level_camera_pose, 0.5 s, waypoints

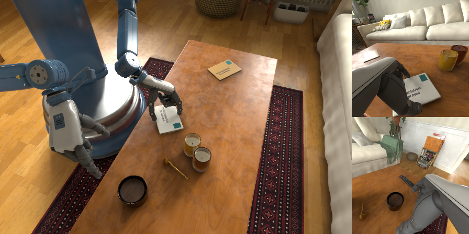R -238 632 348, 37 93 0, 2 -1 -100, 86, tips 21 -7 177, 21 139 178, 8 62 106, -14 57 94, -30 56 85. L -40 798 636, 13 89 -43, -96 1 -27, 64, tips 21 -8 177, 21 -125 178, 8 -62 105, -14 -57 94, -31 -56 85. Camera 1225, 0 79 61, 100 0 0
R441658337537593500502499400086t500500500i500500500m500500500r500500500l500500500 L490700409513589457404501473064t500500500i500500500m500500500r500500500l500500500

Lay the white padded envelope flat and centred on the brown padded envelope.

Rm500499500r500500499l500500499 L490700409513589457404501473038t501479499i502520499m501500491r500500492l501499494
